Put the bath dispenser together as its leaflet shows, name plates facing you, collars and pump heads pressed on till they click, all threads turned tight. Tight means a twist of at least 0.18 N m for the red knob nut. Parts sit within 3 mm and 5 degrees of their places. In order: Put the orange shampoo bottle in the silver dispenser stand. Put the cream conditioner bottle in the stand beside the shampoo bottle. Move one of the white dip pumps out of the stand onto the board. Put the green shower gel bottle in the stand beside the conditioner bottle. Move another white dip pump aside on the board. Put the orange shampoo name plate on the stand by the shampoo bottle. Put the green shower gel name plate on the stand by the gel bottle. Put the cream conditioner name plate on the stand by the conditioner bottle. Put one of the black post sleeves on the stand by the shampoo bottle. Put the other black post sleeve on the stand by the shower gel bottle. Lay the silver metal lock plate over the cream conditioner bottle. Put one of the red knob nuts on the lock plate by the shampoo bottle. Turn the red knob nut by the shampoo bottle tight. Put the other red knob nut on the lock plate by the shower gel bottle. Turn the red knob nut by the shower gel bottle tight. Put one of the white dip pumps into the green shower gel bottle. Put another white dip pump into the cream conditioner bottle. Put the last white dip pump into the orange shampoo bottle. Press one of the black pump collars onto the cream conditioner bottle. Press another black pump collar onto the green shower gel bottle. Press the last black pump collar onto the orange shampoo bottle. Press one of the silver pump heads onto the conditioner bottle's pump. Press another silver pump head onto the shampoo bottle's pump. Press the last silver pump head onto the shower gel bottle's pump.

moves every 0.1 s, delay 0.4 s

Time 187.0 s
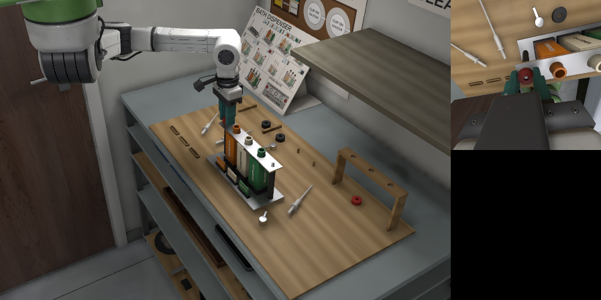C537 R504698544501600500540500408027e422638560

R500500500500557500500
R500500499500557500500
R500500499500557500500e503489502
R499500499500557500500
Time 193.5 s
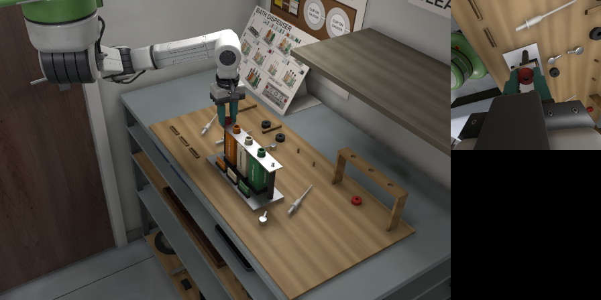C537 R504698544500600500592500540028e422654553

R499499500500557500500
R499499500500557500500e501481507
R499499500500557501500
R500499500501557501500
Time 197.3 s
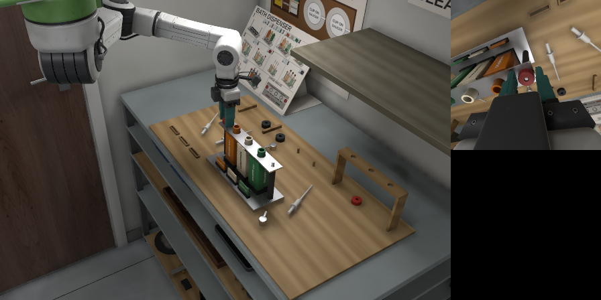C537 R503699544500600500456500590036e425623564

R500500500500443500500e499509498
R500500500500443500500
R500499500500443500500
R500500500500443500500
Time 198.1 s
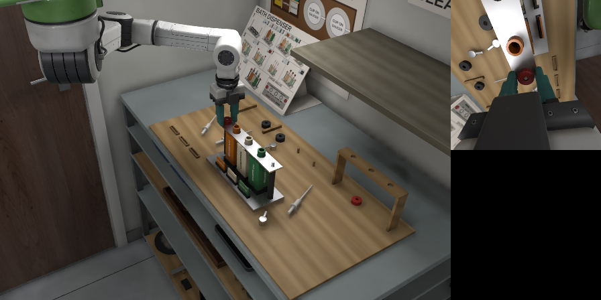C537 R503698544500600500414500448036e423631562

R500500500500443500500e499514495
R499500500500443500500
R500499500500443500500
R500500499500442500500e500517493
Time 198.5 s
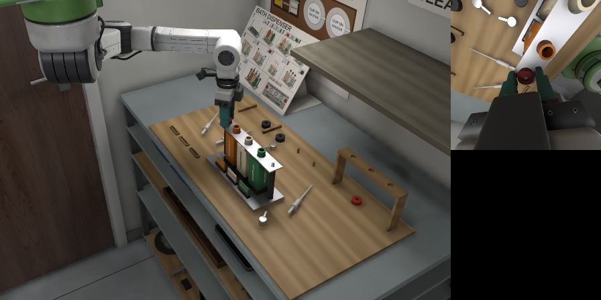C537 R503698544500600500480500402036e422637561

R500500499500442500500
R500500500500443500500
R500500500500443500500e501517492
R500500500500443500500
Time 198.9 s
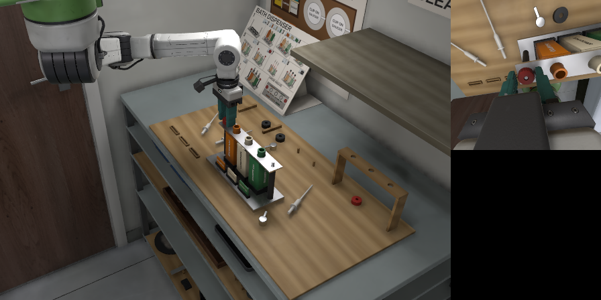C537 R503698544500600500559500419036e422644558

R500499500500443500500e501508496
R500499499500456500500e500501499
R500500500501478500500
hold
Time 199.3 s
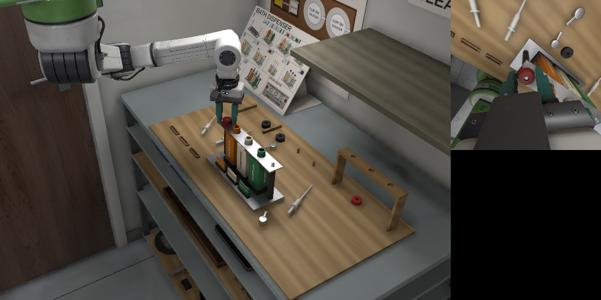C537 R503699544500600500600500490036e422651554

hold
R500499499500500500485
hold
hold
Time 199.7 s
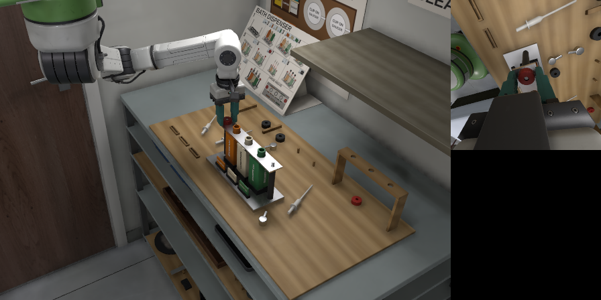C537 R503699544500600500592500540036e422654553

hold
hold
hold
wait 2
R499500500500512500493e498485508
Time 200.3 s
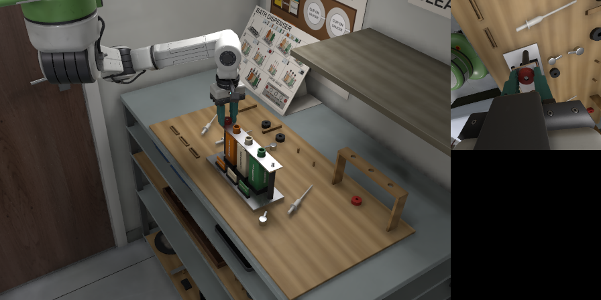C537 R504698544500600500592500540028e423654553

R499500500500532500504e498474513
R499500500500548500500
R499500500500553501500
R499500500500554501500e501482508
R499500500500554501500
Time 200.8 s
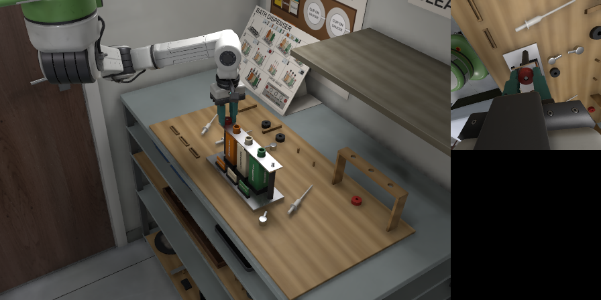C537 R504698544500600500594500534027e422651554

R499500500500553501500
R500500500500553501500e502484506
R500500500500554501500
R500500500500554500500
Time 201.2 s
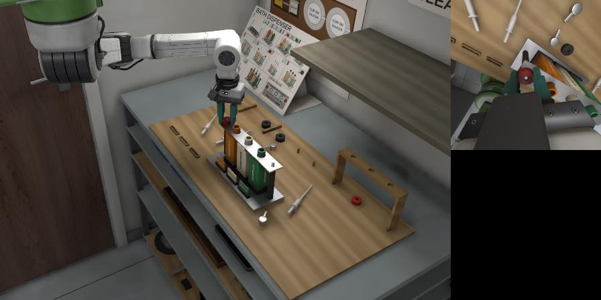C537 R504699544500600500593500463027e422643558

R500500500500553500500
R500500500501553500500
R500500499501554500500
R500500499500554500500
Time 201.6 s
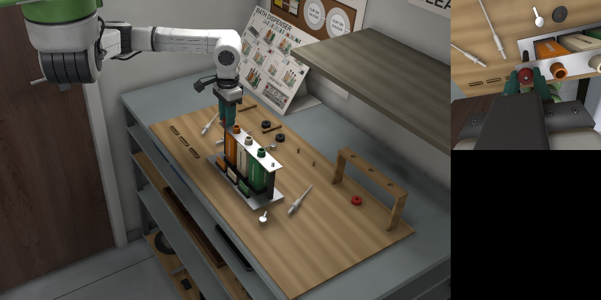C537 R503699544500600500540500408027e423637561

R500500499500554500500
R500500499500554500500e502488503
R500500499500553500500
R500500499500553500500
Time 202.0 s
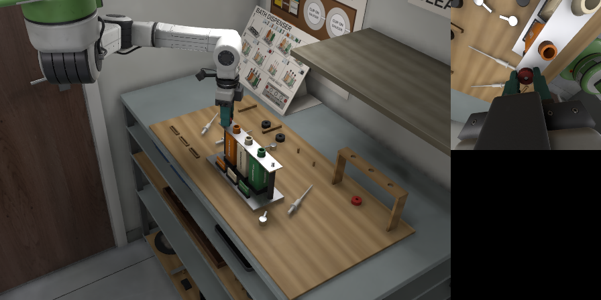C537 R503699544500600500464500407027e423633562

R499500499500554500500e503488502
R499500499500554500500
R499500499500554501500
R499500499500553501500
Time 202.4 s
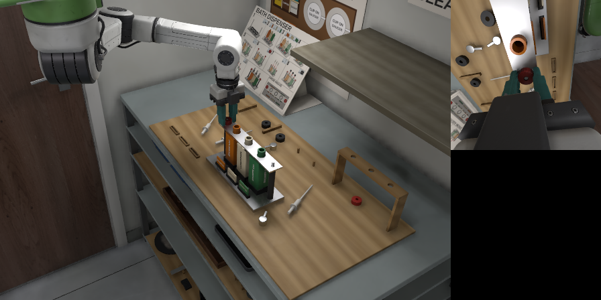C537 R504699544500600500409500459027e424628563

R499500499500542500500
R499500499500522500500
hold
hold
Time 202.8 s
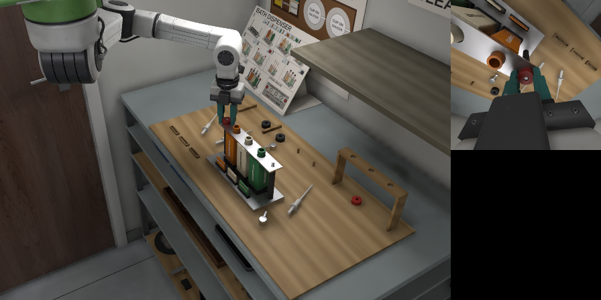C537 R504699544500600500406500535027e425624564

R499500500500501500512
hold
hold
hold
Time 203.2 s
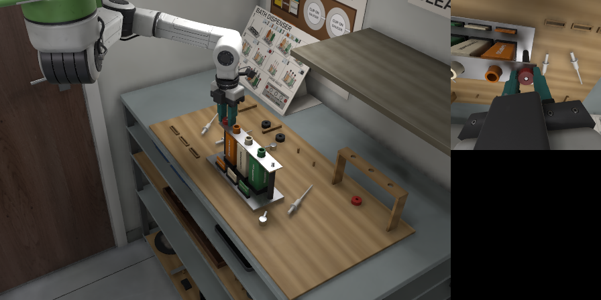C537 R504699544500600500425500567028e425623564

hold
R500499500
hold
hold
hold
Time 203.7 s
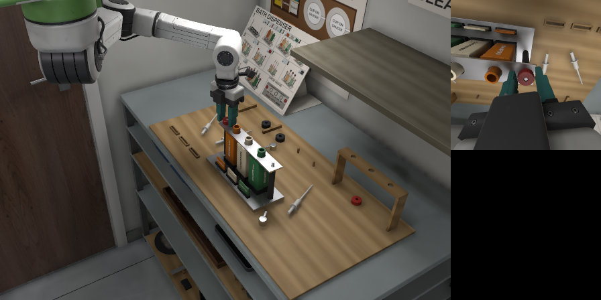C537 R503699544500600500426500567039e425623564

hold
hold
R501499500
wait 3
R499493499e501492501
R500485499500500500511e499488502
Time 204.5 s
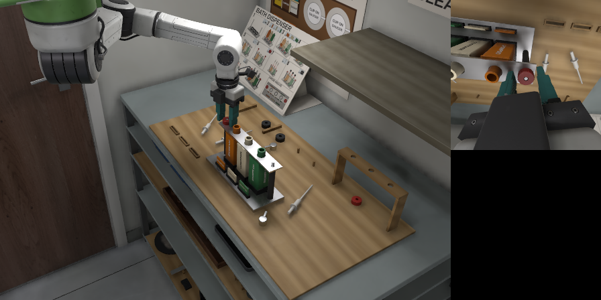C537 R504699544500600500426500567040e425623564

R502474498e501496500
R507468495501501499500e502499500
R519474484503504498500
R533486473505507496500
R541501467505508495500
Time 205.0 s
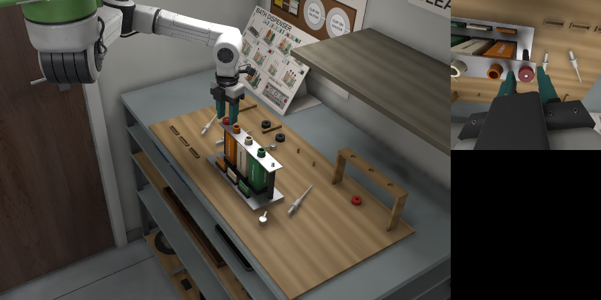C537 R504696544500600500426500567040e425620564

R541512466505508495500
R541518467505508495500
R541519467505508494500e544508485
R541519467504508493500e542508483
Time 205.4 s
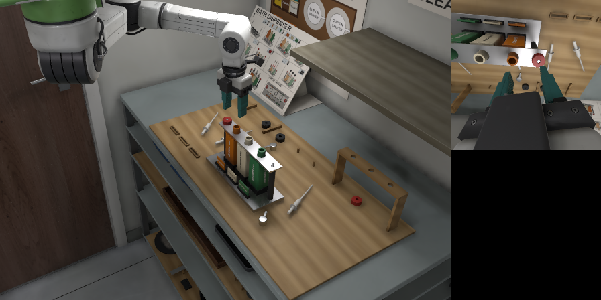C537 R511686538504600504430500571051e432619564

R541519466504508493500
R541520466504508494500
R542519466504508494500
R542519467504508493500
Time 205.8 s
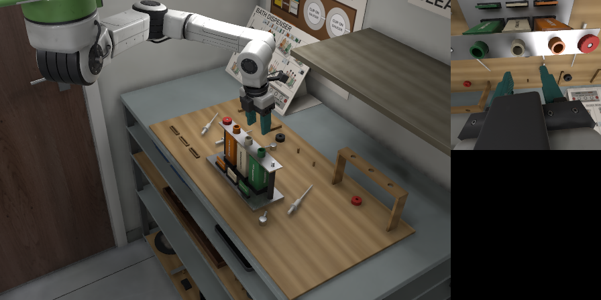C537 R529692524512599510438499579051e451623559

R541519467504508492500
R541519466504508493500e534510470
R541519466503508493500e533509468
R542518466503508493500
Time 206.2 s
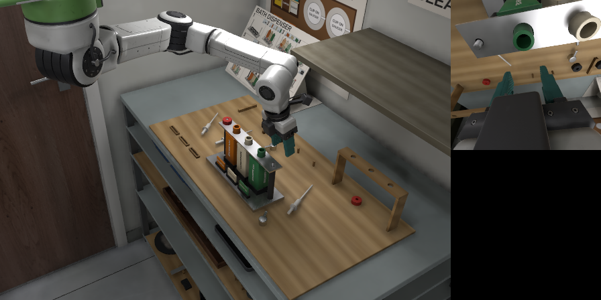C537 R546700510521597513448500585051e468628549

R542519468503508492500
R544521475503508492500
R544523485502507492500
R541520500502506494500
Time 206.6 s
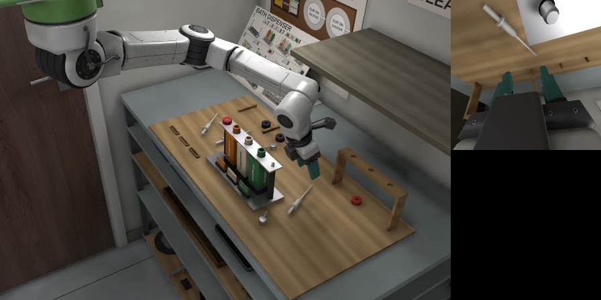C537 R564709495532593515458500591051e482632536

R535516512501505495500
R528510516
R519507513500501498500
R510502508
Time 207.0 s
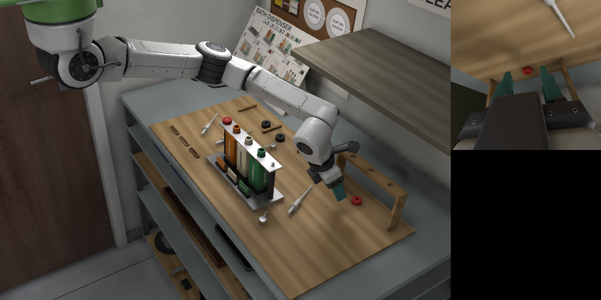C537 R582718485543589515468500595051e493638521

hold
hold
hold
hold
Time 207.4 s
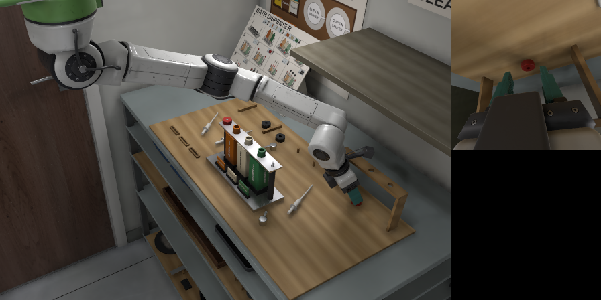C537 R594723489548587514473500596051e496642513

R506508502
R511516503
R511519503
R508515503
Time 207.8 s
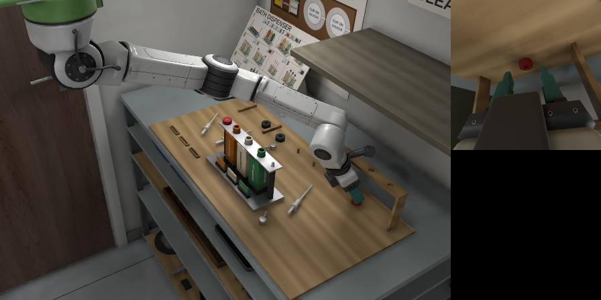C537 R595723490548587514473500596051e496642513

R504508502
R501503500
hold
R500500500500500500467
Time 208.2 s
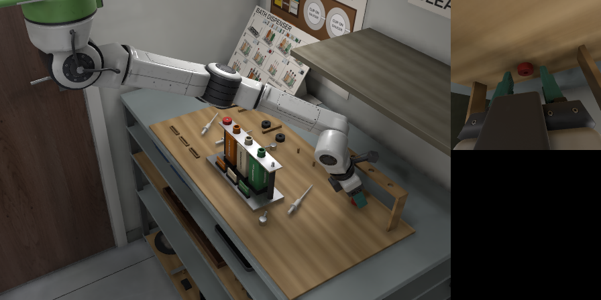C537 R599729491548587514472500596051e498645507

hold
R500499500
hold
hold
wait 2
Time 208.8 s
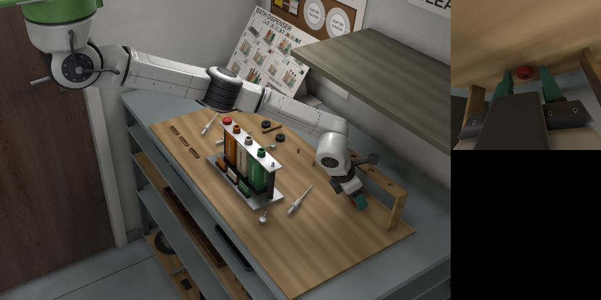C537 R599731491548587514473500596051e498646504

hold
hold
hold
R500494500
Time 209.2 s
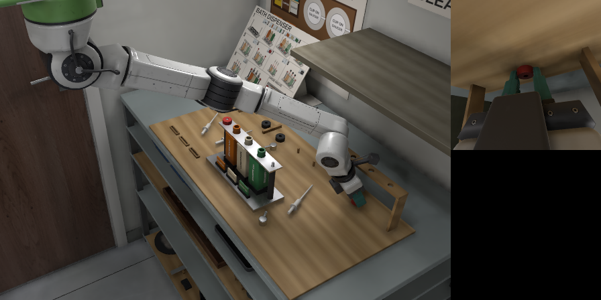C537 R599731491548587514473500596028e498646504

R499488499
R492482495e498488517
R481480490500499500500
R468477488500497500500
R457477489500495501500
R453473494500494501500
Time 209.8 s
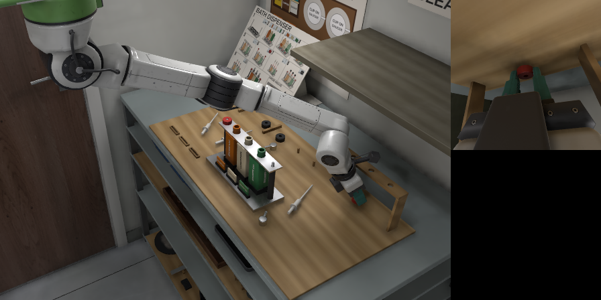C537 R599728491548587514472500596027e498645506

R453469500500493501500
R454467504500493501500e481480533
R454467506500493500500e481481530
R454467506500494501500e480482528
